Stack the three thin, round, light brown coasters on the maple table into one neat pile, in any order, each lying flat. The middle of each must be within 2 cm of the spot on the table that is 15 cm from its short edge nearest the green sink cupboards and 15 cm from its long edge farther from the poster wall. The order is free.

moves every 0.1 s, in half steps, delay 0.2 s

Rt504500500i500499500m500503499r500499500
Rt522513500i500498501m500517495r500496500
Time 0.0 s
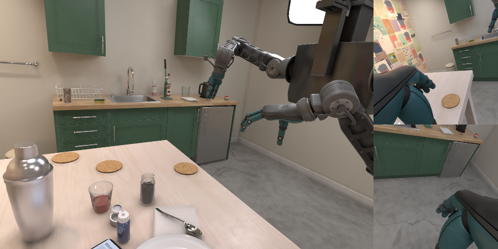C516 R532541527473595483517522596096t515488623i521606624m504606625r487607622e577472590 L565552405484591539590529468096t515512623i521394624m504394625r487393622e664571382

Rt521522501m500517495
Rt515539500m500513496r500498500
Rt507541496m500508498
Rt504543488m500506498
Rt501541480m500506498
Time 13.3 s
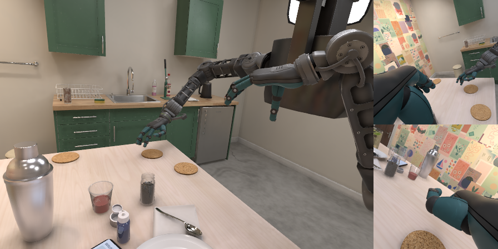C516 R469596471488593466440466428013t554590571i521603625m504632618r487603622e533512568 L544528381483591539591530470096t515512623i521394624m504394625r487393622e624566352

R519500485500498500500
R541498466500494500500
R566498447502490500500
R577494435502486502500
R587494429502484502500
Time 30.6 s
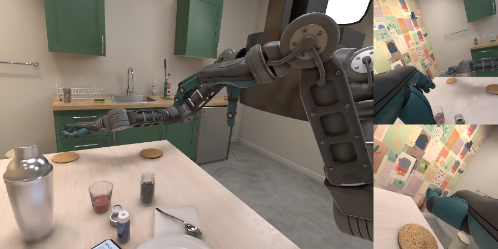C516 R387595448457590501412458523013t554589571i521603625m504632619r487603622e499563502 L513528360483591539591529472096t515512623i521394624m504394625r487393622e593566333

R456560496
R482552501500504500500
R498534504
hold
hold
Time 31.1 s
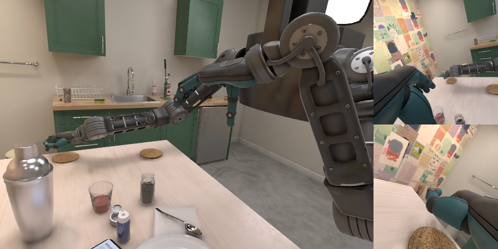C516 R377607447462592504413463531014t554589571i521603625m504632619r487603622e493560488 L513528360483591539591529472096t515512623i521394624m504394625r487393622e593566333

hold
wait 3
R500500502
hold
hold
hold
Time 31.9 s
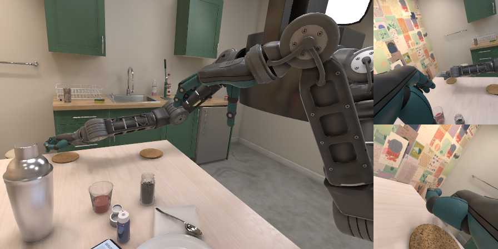C516 R377607447462592504413462531014t554589571i521603625m504632619r487603622e493560488 L513528360483591539591529472096t515512623i521394624m504394625r487393622e593566333

R500502500500500498500
R500506500502502498500
R500510500504502498500
R500512500
R500512500
R500512500
R500512500
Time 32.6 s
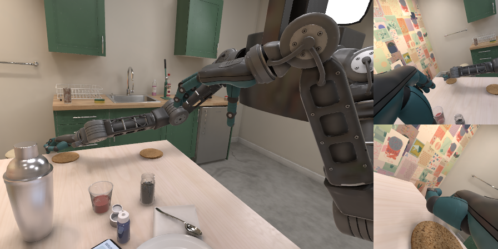C516 R377609447463593506413463531014t554589571i521603625m504632619r487603622e492559486 L513528360483591539591529472096t515512623i521394624m504394625r487393622e593566333

R500512500
R500512498
R500514498i499496502
R502498500i499492503
hold
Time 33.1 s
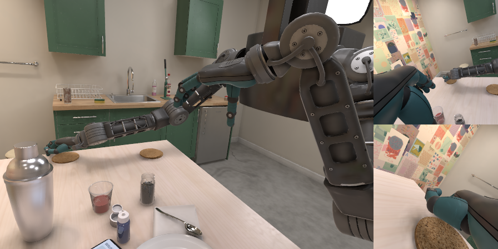C516 R377612447462592506413462531014t554589571i521604624m504632619r487603621e492559485 L513527360483591539591530472096t515512623i521394624m504394625r487393622e593566333

Rt499500500i500492502
Ri501498501
Ri501503499
Rt501500500i502508497
R508504498i501508497
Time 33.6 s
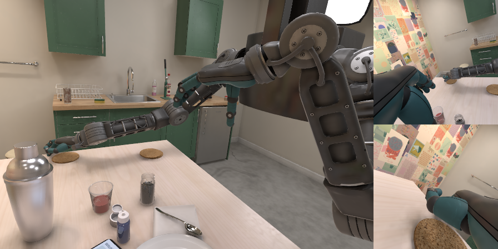C516 R377611447462592506413462531011t553589571i521598626m504632619r487603622e493560486 L513527360483591539591530472096t515512623i521394624m504394625r487393622e593566333

R522502493500502496500i501508497
R539502486i500508497
R557502480500498496500i499508497
R569500477500494498500i499502499
R579500475500492498500i499497501
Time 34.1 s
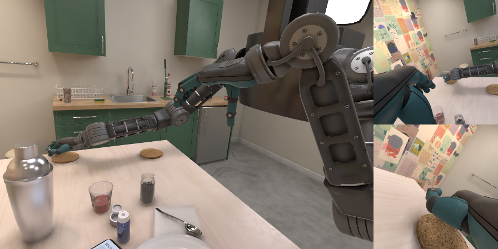C516 R382611445464593507412464532015t554589571i522606624m504632619r487603622e496563488 L513527360483591539591529472096t515512623i521394624m504394625r487393622e593566333

R587502474500492498500i500495502
R591502474500492498500
R591502474500492498500i500497501
R591502474500492498500i500495502
R593502476498492496500i500494502
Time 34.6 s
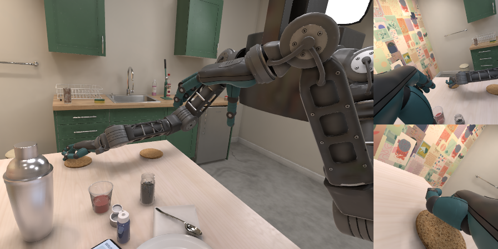C516 R403611439464593504410465526014t554589571i521605624m504632619r487603621e508570497 L513527360483591539591529472096t515512623i521394624m504394625r487393622e593566333

R593500478498492496500i500493502
R595502480500492496500
R595502480500492496500i500496501
R595502482500492496500i501499500
R595500484500492498500i501501500
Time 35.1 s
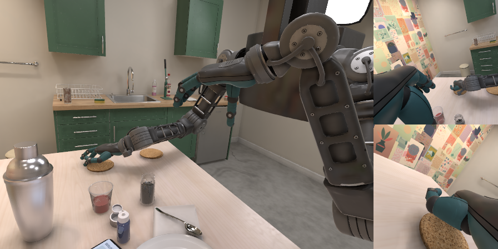C516 R427611433466594501408466520013t554589571i521601626m504632619r487603622e520575503 L513527360483591539591530472096t515512623i521394624m504394625r487393622e593566333

R595500484500492498500i500503499
R595500486500492496500
R593498488500492496500
R593498488498492498500i499502499
R594500490498492498500
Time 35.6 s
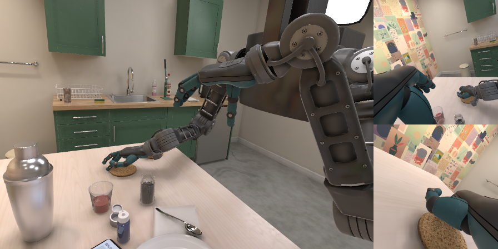C516 R449610429467594499407467514013t554589571i521603625m504632619r487603622e530577508 L513528360483591539591529472096t515512623i521394624m504394625r487393622e593566333

R594500492500492498500
R594500494500492498500i501504499
R594502494500492500500i501508497
R594502496500492500500i501504498
R594502498500492500500i500501500
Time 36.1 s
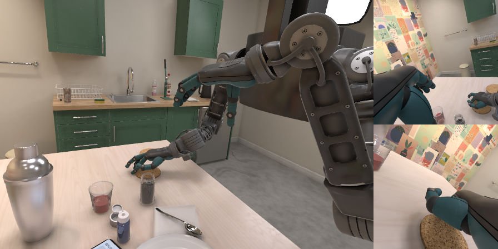C516 R473610426468595496405469507013t554589571i521601626m504632619r487603622e542577513 L513527360483591539591529472096t515512623i521394624m504394625r487393622e593566333

R594502498500492498500i500499500
R594502500500492498500
R594500502500492500500
R594498504500492500500
R594500504500492500500
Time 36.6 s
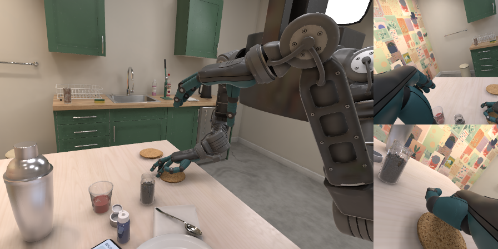C516 R500610425469595494405469500013t554589571i521603625m504632619r487603622e556574520 L513527360483591539591529472096t515512623i521394624m504394625r487393622e593566333

R590500504500492500500
R584502505500492500500
R574502507500494498500
R560502506500496498500
R544502504500496500500
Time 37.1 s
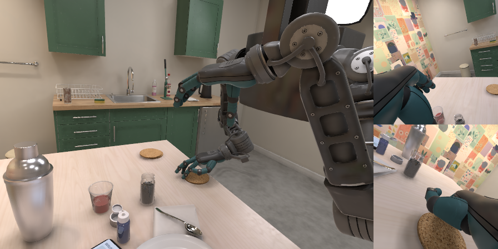C516 R521610426469595492405468493013t554589571i521603625m504632619r487603622e564571524 L513528360483591539591529472096t515512623i521394624m504394625r487393622e593566333

R526494503
R508472500t499500500
R496448500
R496426498
R498426500
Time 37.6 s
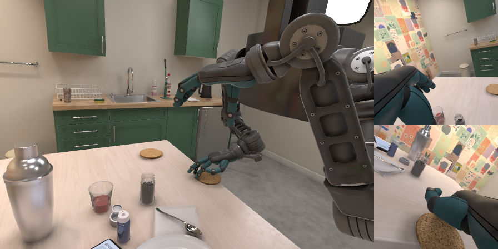C516 R531607427469595491406468491013t554589571i521603625m504632619r487603622e568568526 L513528360483591539591529472096t515512623i521394624m504394625r487393622e593566333

R500454500t501500500
hold
R498500500500500500500
hold
R500500500
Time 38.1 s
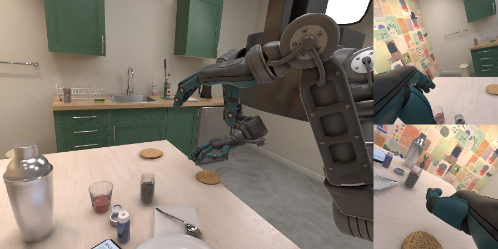C516 R530595427469595491406468491013t554589571i521603625m504632619r487603622e571568525 L513528360483591539591529472096t515512623i521394624m504394625r487393622e593566333

R506500504500498504500t509490511i500488501m500465507r500490500
R517500515497492516500t509472529i500486501m500463507r500488500
R529502523495486528500t493455542i500488500r500488500
R533504525493482532500t460445540i500490500m500488500r500488500
R529504523493482532500t453457524i500489500m500489500r500488500
R525504521493484532500t467472509i500489500m500488500r500488500
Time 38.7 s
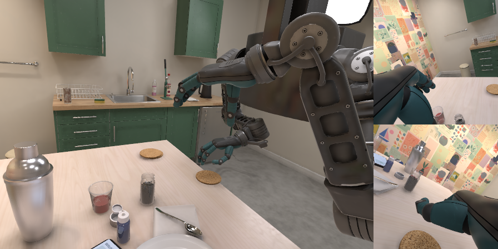C516 R534595429458590486411456485023t557553608i521588626m504595626r487590622e566564533 L513528360483591539591529472096t515512623i521394624m504394625r487393622e593566333

R525504519495484534500t487483501i500496500m500488500r500495500
R525506519495482534500i500495500m500488500r500495500
R523508519493482532500t499501500m500495500
R521510519493482532500t499502500m500496500
R521514517493482534500t499505500
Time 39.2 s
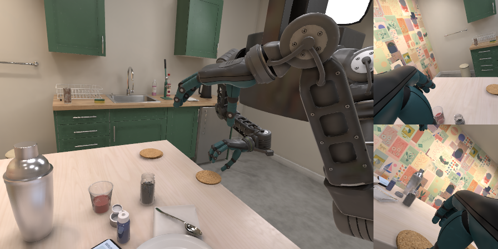C516 R540596434437573473431432475048t516513624i521576626m504577626r487576622e558560540 L513528360483591539591529472096t515512623i521394624m504394625r487393622e593566333

R519522515495482534500t500502500i500498500
R515526513495482532500t501511498i500494499m500496499
R512532510493484532500t500502500i500500499m500499500
R508536508493484530500i500502500
R504540504495486526500
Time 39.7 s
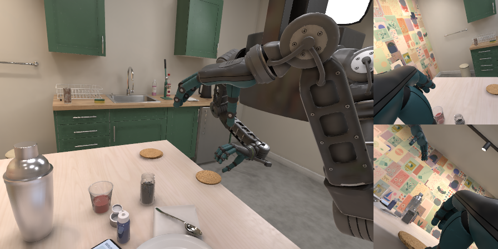C516 R544600437424551459458414471034t515522624i521570625m504573625r487574622e553561539 L513528360483591539591529472096t515512623i521394624m504394625r487393622e593566333

R500534502497490518500
R500520500500496510500
hold
R500500500500500500500
hold
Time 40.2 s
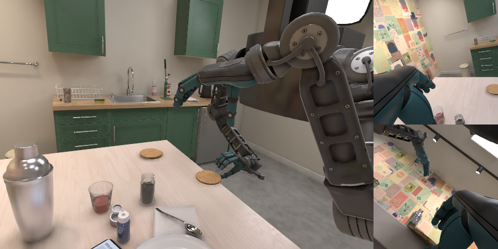C516 R545607438421536450477407471039t515520625i521574625m504573626r487574622e551564536 L513527360483591539591529472096t515512623i521394624m504394625r487393622e593566333

hold
hold
R492500496t500504500i500496500m500496500r500496500
R482500489t500506500i500495500m500495500r500495500
R475500483i500495500m500494500r500495500
